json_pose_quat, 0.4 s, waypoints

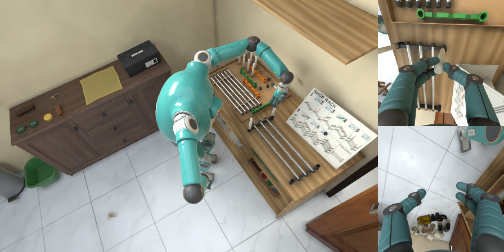R 124 -393 636, -1 2 -100, 34 94 2, 59, tips 0 -39 145, 12 37 146, -12 37 146. L 523 169 895, -6 -5 -100, 78 62 -8, 4, tips 0 11 144, 12 -11 145, -12 -10 145. Base. Camera 309 -793 2115, -22 50 -84, 97 20 -14
{"right": {"position": [0.124, -0.393, 0.636], "rotation": [0.006, -0.173, -0.985, -0.010], "gripper": 0.059, "thumb": [0.000, -0.039, 0.145], "index": [0.012, 0.037, 0.146], "middle": [-0.012, 0.037, 0.146]}, "left": {"position": [0.523, 0.169, 0.895], "rotation": [0.017, -0.433, -0.900, 0.038], "gripper": 0.004, "thumb": [0.000, 0.011, 0.144], "index": [0.012, -0.011, 0.145], "middle": [-0.012, -0.010, 0.145]}, "base": [0.000, 0.000, 0.000]}

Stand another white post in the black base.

{"right": {"rotation": [0.006, -0.172, -0.985, -0.011], "gripper": 0.060, "index": [0.012, 0.038, 0.146], "middle": [-0.012, 0.038, 0.146]}, "left": {"position": [0.522, 0.170, 0.884], "gripper": 0.000, "thumb": [0.000, -0.003, 0.137], "index": [0.012, 0.001, 0.140], "middle": [-0.012, 0.001, 0.141]}}
